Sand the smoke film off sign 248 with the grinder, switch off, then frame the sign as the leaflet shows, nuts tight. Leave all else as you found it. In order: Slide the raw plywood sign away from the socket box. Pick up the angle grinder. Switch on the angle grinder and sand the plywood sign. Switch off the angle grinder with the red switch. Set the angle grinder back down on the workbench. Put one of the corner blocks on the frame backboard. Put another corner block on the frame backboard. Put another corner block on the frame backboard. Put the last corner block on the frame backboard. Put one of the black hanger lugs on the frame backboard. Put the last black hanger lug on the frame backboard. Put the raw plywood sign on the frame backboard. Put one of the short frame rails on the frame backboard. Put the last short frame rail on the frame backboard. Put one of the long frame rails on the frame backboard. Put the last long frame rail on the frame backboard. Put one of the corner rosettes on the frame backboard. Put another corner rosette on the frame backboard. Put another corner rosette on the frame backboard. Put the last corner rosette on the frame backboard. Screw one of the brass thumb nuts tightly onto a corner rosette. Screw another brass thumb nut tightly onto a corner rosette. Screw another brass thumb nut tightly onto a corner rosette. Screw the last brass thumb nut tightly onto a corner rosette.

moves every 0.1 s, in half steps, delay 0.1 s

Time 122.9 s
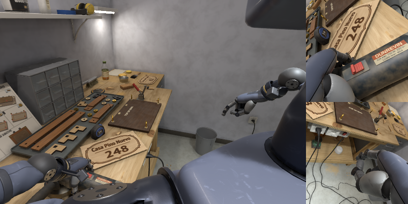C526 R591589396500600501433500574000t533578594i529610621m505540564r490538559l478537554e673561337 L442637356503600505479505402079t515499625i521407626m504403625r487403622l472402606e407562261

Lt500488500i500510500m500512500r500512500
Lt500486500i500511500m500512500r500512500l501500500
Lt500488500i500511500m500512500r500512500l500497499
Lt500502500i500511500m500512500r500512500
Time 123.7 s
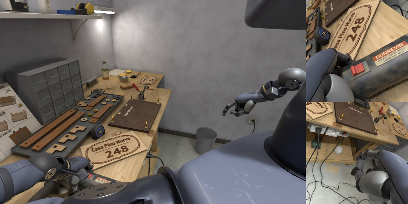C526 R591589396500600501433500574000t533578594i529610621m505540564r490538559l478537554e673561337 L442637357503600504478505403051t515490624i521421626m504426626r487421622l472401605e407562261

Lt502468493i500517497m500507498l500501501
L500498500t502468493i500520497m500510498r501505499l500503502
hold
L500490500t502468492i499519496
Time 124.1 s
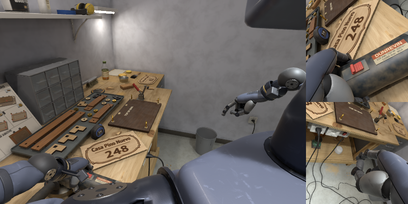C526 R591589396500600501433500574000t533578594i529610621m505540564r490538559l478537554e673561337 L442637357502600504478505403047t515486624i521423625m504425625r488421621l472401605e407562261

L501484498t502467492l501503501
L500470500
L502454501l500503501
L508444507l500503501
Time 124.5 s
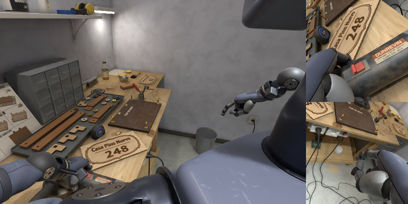C526 R590589396500600500433500574000t533578594i529610621m505540564r490538559l478537554e673561337 L441635356503600504478504402047t518487624i520423625m503425625r488422621l473405607e407562260

L517434512r500504500l500503501
L526428524l500503501
L530424530l500503501
L533424533r500504499l501502501
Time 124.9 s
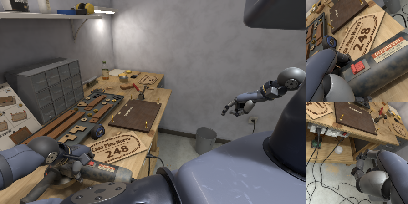C526 R590589396500600501433500574000t533578594i529610621m505540564r490538559l478537554e673561337 L445623360503600505479505402047t519487624i520423625m503426625r488423622l472409609e407561261

L535424533e495510545
L540432537499502497500e495510556
L544444543497506497500e497512569
L550458551497508497500e501520581
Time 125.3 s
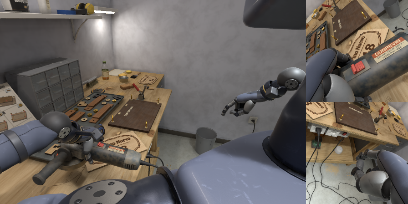C526 R590589396500600501433500574000t533578594i529610621m505540564r490538559l478537554e673560337 L453611368504600504477505403047t519487624i520423625m503426625r487423621l472410609e406563270

L554468557496510494500e507520589
L557476560494512494500e511518591
L561480562496514492500e520518594
L563482562496514492500e525516591
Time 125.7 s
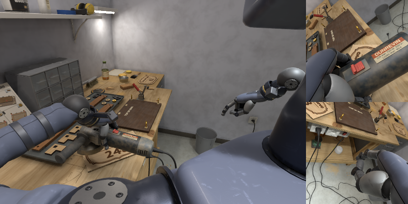C526 R590589396500600501433500574000t533578594i529610621m505540564r490538559l478537554e673560337 L465607382508600500469502405047t519487624i520423625m503426625r487423621l472410609e408568290

L561482562494512492500e528508588
L561480562496512494500e533506586
L561480562496514494500e537506581
R487494500499500504500 L561480562496514492500e542502578
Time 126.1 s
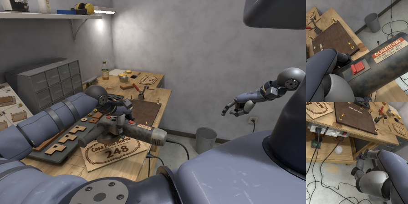C526 R591589396500600501433500574000t533578594i529610621m505540564r490538559l478537554e673560337 L479606396513599495460501409047t518487624i520423625m503426625r487423621l472409609e414571309

R471486505499498508500 L560482564496512492500e548500576
R449478512500496511500 L560482564494512492500e556500577
R431472516502496513500 L558482563494514494500e560498572
R422468517501494515500 L558480563496514492500e565496569
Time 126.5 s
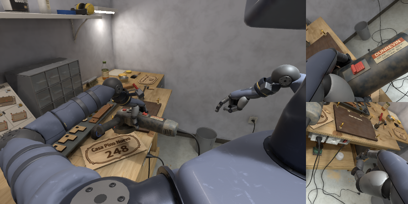C526 R582586399494600500431496573000t533578594i529610621m505540564r490538559l478537554e669569345 L492605410519598489450500413047t518487624i520423625m503426625r487423621l472409609e426573327

R422466517500494517500 L559480561496512492500e570492567
R422466517502494518500 L562480560496512492500e577486565
R423468515502494518500 L560480559496512494500e586486562
R422468517502496518500 L550480550498510495500e578484551
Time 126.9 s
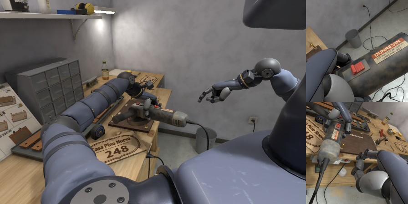C526 R563579404481598500429487569000t533578594i529610621m505540564r490538559l478537554e654579362 L506604425523596483441500419047t518487624i520423625m503426625r487423621l472409609e442572342

R422468517503496516500 L536482536498508495500e562484535
R433470510502496513500 L517482519e534482518
R452476504500496511500 L504484501
R473486499502498507500
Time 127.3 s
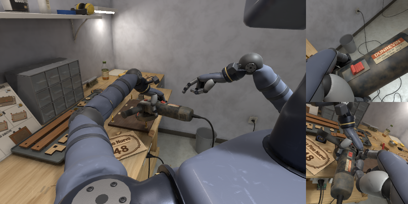C526 R546573409470595499429478567000t533578594i529610621m505540564r490538559l478537554e638582374 L512603432524595480438500422047t517487624i520423625m503426625r487423621l472409609e455570351

hold
hold
hold
hold
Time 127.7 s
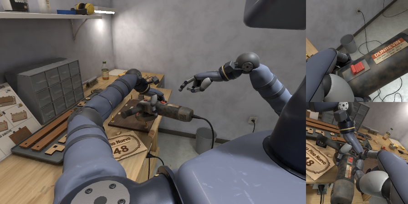C526 R545572409469595500429477567000t533578594i529610621m505540564r490538559l478537554e637582374 L512603432524595481438500422047t517487624i520423625m503426625r487423621l472409609e455570350

hold
R500496494 L498484495
R501494490 L499482491
L501480492
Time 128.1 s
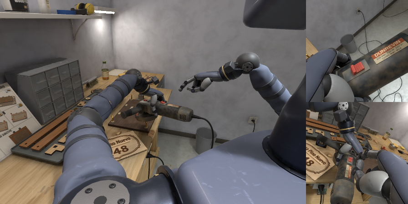C526 R545572409469595500429477567000t533578594i529610621m505540564r490538559l478537554e637582374 L512603432525595481438500422047t517487624i520423625m503426625r487423621l472409609e455570350

hold
hold
L499486496
hold
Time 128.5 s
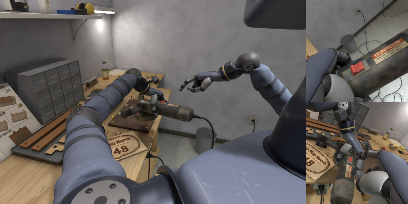C526 R545572408469595500429477567000t533578594i529610621m505540564r490538559l478537554e637582374 L512603431524595481438500422047t517487624i520423625m503426625r487423621l472409609e454570350

hold
hold
hold
hold
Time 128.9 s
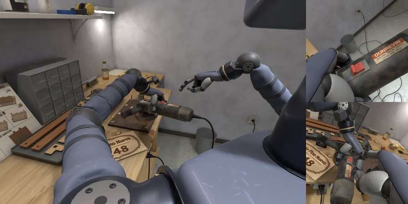C526 R545572408469595500429477567000t533578594i529610621m505540564r490538559l478537554e637582374 L512603431525595481438500422047t517487624i520423625m503426625r487423621l472409609e454570350

hold
hold
hold
hold
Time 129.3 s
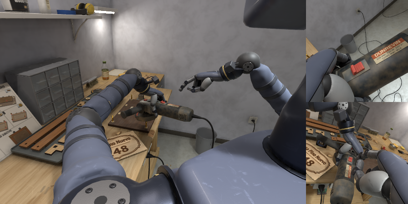C526 R545572408469595500429477567000t533578594i529610621m505540564r490538559l478537554e637582374 L512603431525595481438500422047t517487624i520423625m503426625r487423621l472409609e454570350

hold
hold
hold
hold
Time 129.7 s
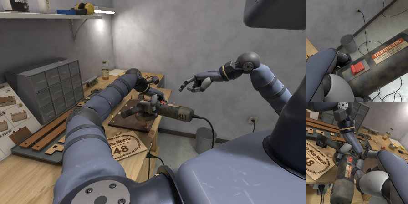C526 R545572408469595500429477567000t533578594i529610621m505540564r490538559l478537554e637582374 L512603431525595481438500422047t517487624i520423625m503426625r487423621l472409609e454570350

hold
hold
R494506500
R487518508502496501500
R477532517503494499500
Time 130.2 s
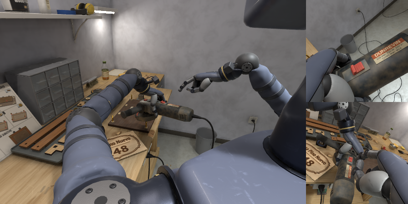C526 R544573409469595499429477566000t533578594i529610621m505540564r490538559l478537554e637582374 L512603431524595481438500422047t517487624i520423625m503426625r487423621l472409609e454570350

R470542525503494499500
R467544529502494501500
R467544527503494499500
R471538522503494499500
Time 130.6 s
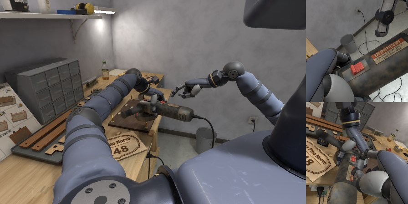C526 R537583416469595499425477562000t533578594i529610621m505540564r490538559l478537554e632587375 L512603431524595481438500422047t517487624i520423625m503426625r487423621l472409609e454570350

R475532517502496501500
R483526511
R488518504
R489510502
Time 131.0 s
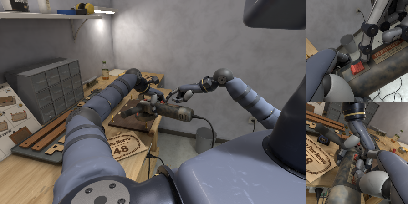C526 R532590420470595498424477560000t533578594i529610621m505540564r490538559l478537554e628590376 L512603431525595481438500422047t517487624i520423625m503426625r487423621l472409609e454570350

R488502504
R488500504
R488500504
R488498504
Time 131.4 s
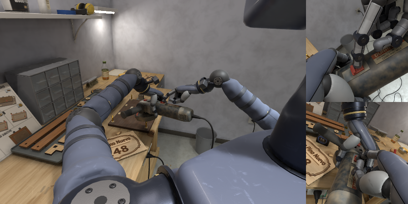C526 R529592422469595499424476560000t533578594i529609621m505540564r490538559l478537554e625591376 L512603431524595481438500422047t517487624i520423625m503426625r487423621l472409609e454570350

R489498502i500501500
R497496497 L502484494499502502500
R507490492i500501500
R516480484
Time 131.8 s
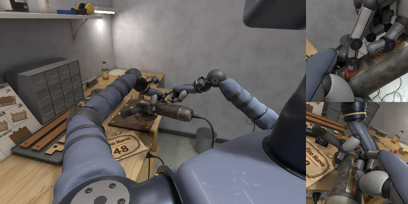C526 R527591423470595499424476560000t533578594i529609621m505540564r490538559l478537554e623591377 L512603431524595480437500422047t517487624i520423625m503426625r487423621l472409609e454570350

R524470479
R535460472
R544450465
R553440457
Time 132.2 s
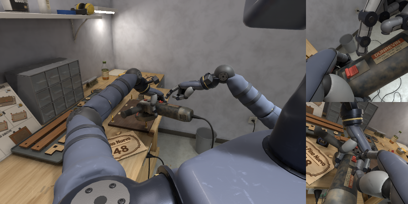C526 R534585419470595499424476560000t533578594i529610621m505540564r490538559l478537554e627589377 L512603431524595480437500422047t517487624i520423625m503426625r487423621l472409609e454570350

R558436455
R550446460
R536460470
R517478483 L499486497
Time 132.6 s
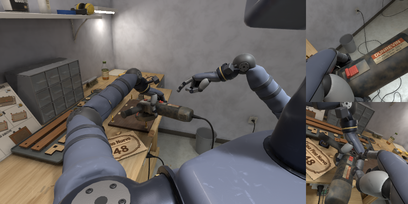C526 R545573411469595499424476561000t533578594i529610621m505540564r490538559l478537554e636583374 L512603431524595480437500422047t517487624i520423625m503426625r487423621l472409609e454570350

hold
hold
R501498496
hold
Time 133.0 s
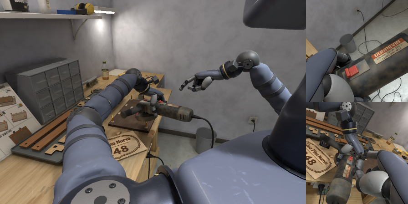C526 R546572410470595499424476560000t533578594i529610621m505540564r490538559l478537554e637582374 L512603431524595480437500422047t517487624i520423625m503426625r487423621l472409609e455570350

hold
hold
hold
hold
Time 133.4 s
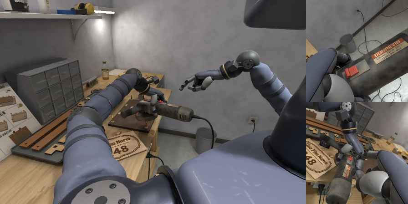C526 R546571410470595499424476560000t533578594i529610621m505540564r490538559l478537554e637582374 L512603431524595480437500422047t517487624i520423625m503426625r487423621l472409609e455570350

hold
hold
hold
R522498486501502496500
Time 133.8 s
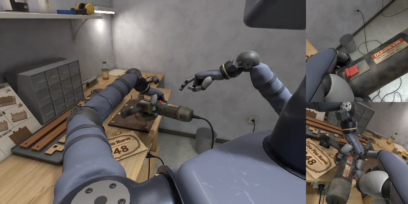C526 R546572410470595499424477560000t533578594i529610621m505540564r490538559l478537554e637582374 L512603431524595480437500422047t517487624i520423625m503426625r487423621l472409609e455570350

R545502475500506494500 L498486495500502500500
R569504467499510491500 L485484482497512497500
R586506460498514489500 L472484471493522495500
R592508456498514487500 L463486466491528495500
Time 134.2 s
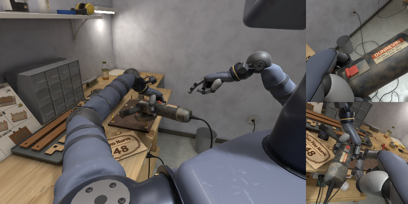C526 R558573406475597500426481565000t533578594i529610621m505540564r490538559l478537554e645581369 L510603429524594477432499426047t517487624i520423625m503426625r487423621l472409609e454570350

R592508456498514487500 L463486466492528493500
R594508457498514487500 L464486468492528493500
R593508458498514487500 L466488469491528495500
R580508465498512489500 L475492474493522495500
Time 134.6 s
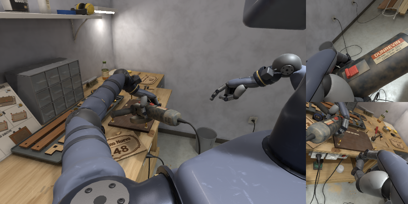C526 R581576396486599501434489574000t533578594i529610621m505540564r490538559l478537554e667570347 L501603422523591465417500445047t517487624i520423625m503426625r487423621l472409609e454570350

R564506469497510490500 L480496478496514499500
R557504471499508491500e542366387 L481502481496512499500
R566504468500510489500e522354372 L481516483496510499500
R583506463500514489500 L479534480498508499500
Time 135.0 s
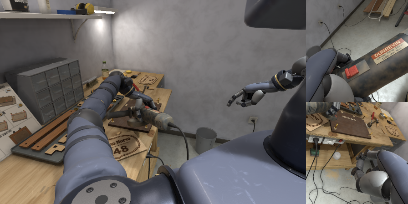C526 R593577391492600501438495578000t533578594i529610621m505540564r490538559l478537554e676551330 L497605418521590461412500452047t517487624i520423625m503426625r487423621l472409609e455571350

R578506464500514489500 L482548479497506501500
R563504471499510491500 L483556481
R538504484 L491548490e492524487
R515502495e500492487 L495530496e497514490
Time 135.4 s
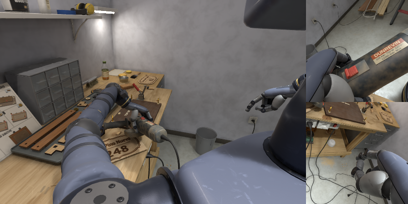C526 R608579385500600500445499583000t533578594i529610621m505540564r490538559l478537554e675532306 L493619414520589459411500455047t516487624i520423625m503426625r487423621l472409609e453577348

R505498498500502500500e501492498 L499514497e502504494
L501508498e503502497
Re501502503 L488502487e489506490
L466490477e467504478
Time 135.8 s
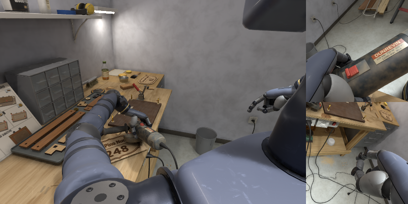C526 R609579385500600500445500584000t533578594i529610621m505540564r490538559l478537554e675532304 L492626414520589459411500455047t517487624i519423625m503425625r487423621l472409608e453581347

L451488470e456500470
L448490467e458502468
L452488468e462500470
L454488469e464498470
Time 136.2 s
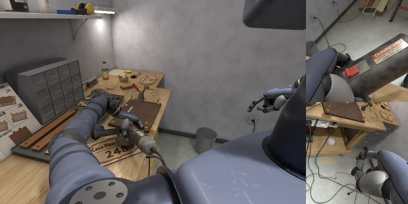C526 R609579385500600500445500584000t533578594i529610621m505540564r490538559l478537554e675532304 L482626408520589460411500455047t517487624i519423625m503426625r487423621l472409608e445583341

L456488470e466496471
L453488471498500499500e469498472
L451488470e471498473
L451488470e473494476
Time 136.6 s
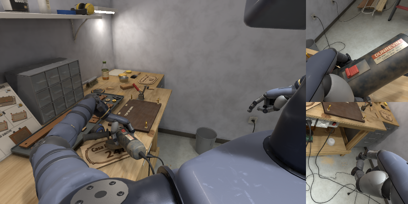C526 R609579385500600500445500584000t533578594i529610621m505540564r490538559l478537554e675531304 L471626401520589460411500455047t517487624i519423625m503426625r487423621l472409608e437583335

L454488469e473494474
L456488470e475496474
L456488470e478496478
L453486471e480494478
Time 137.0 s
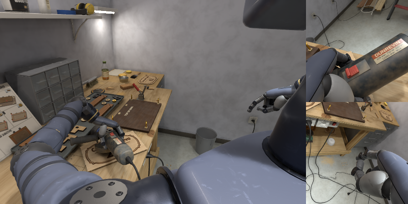C526 R609579385500600500445500584000t533578594i529610621m505540564r490538559l478537554e675532304 L460626395520589460411500455047t517487624i519423625m503426625r487423621l472409608e430583328

L453488471e480492478
L454488469e480492478
L454488469e481490476
L455488471e483488477
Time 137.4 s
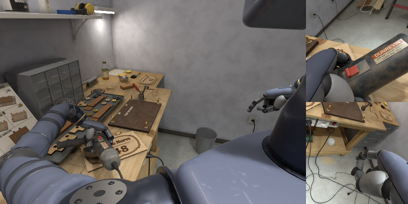C526 R609579385500600500445500584000t533578594i529610621m505540564r490538559l478537554e675531304 L449626388521589460411500455047t517487624i519423625m503426625r487423621l472409608e425583322

L455488471e485490482
L456488470e485492482
L475488468e484496473
L504488463e480500466
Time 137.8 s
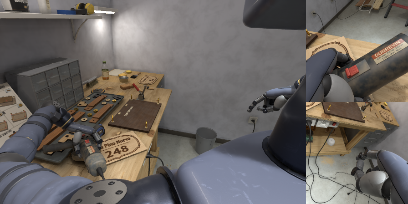C526 R609579385500600500445500584000t533578594i529610621m505540564r490538559l478537554e675532304 L439626382520589460411500455047t517487624i519423625m503426625r487423621l472409608e421582317

L518486472e486500474
Le497500490
L504486499498500499500
hold
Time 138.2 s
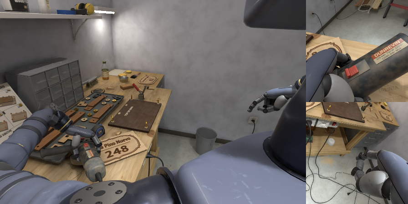C526 R609579385500600500445500584000t533578594i529610621m505540564r490538559l478537554e675532304 L441625377520589460411500455047t517487624i519423625m503426625r487423621l472409609e418583311

hold
hold
L504488499
R507502498 L506490502498502499500
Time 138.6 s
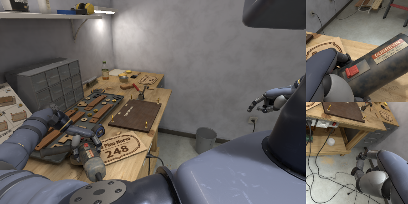C526 R609579385500600500445500584000t533578594i529610621m505540564r490538559l478537554e675531304 L441626377521589459411500455047t517487624i519423625m503426625r487423621l472409609e418583311

hold
L504488501
hold
hold
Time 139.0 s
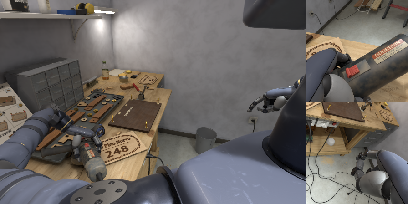C526 R609579385500600500445500584000t533578594i529610621m505540564r490538559l478537554e675531304 L441626378521589459411500455047t517487624i519423625m503426625r487424621l472409609e419583312

hold
L523488512
L545488524e514500522
L555488532e518500527
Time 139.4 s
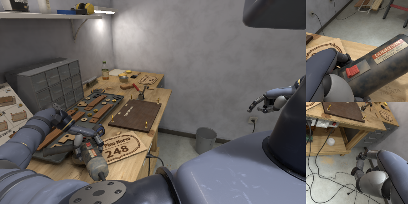C526 R609579385500600500445500584000t533578594i529610621m505540564r490538559l478537554e675531304 L444626379521589459411500455047t517487624i519423625m503426625r487424621l472409609e419583312

L553488531e519500530
L551488529e519498530
L550488528e522500529
L550488528498500499500e524502529
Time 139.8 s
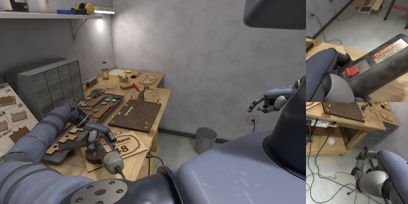C526 R609579385500600500445500584000t533578594i529610621m505540564r490538559l478537554e675531304 L455626386520589459411500455047t517487624i519423625m503426625r487424621l472409609e423584318

L551488529e524498529
L551488529e524498528
L550488528e526500528
L550488528e529500531
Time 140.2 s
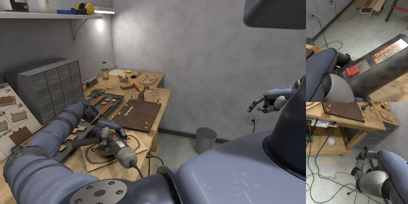C526 R609579385500600500445500584000t533578594i529610621m505540564r490538559l478537554e675531304 L466626393521589459411500455047t517487624i519423625m503426625r487424621l472409609e428585325

L550488528e530496534
L550488528e530494530
L550490528e533496533
L550488528e535494533
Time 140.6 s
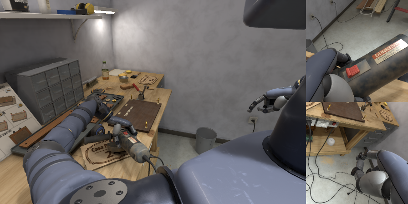C526 R609579385500600500445500584000t533578594i529610621m505540564r490538559l478537554e675531304 L477626399521589458411500455047t517487624i519423625m503426625r487424621l473409609e434585332

L550488528e536492532
L550488528e537492532
L550488528e541490534
L550488528e544490532
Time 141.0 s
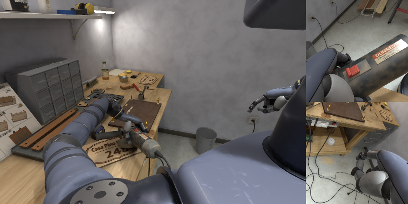C526 R609579385500600500445500584000t533578594i529610621m505540564r490538559l478537554e675532304 L488626405521588458411500455047t517487624i519423625m503426625r487424621l473409609e442585338

L549488524e541490529
L539488499e511498506
L523488472498500499500e481508483
L491490461e464508470
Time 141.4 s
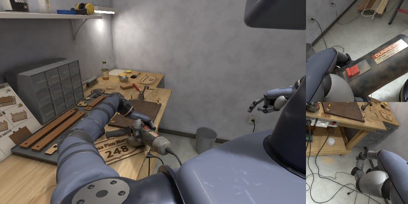C526 R610579386500600500445500584000t533578594i529610621m505540564r490538559l478537554e675532304 L498626408521588458411500455047t517487624i519423625m503426625r487424621l472409608e449584343

L461488465e461502472
L449488469e461500467
L450488472e466500471
L453486471e466498469
